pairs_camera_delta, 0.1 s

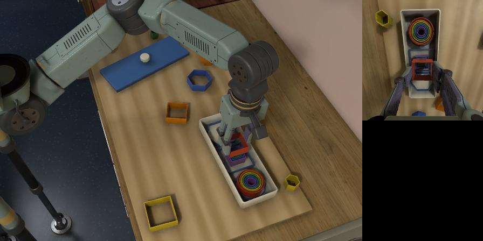R 128 46 880, -1 60 80, -94 27 -21, 45. Base. Camera 1727, 1 -60 -80

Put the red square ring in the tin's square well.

position x=+5 y=+9 z=+0 rotation rx=+0.0 ry=-0.4 rz=-1.2 grip=-3 | base forward=+0 left=+0 turn_left=+0.0
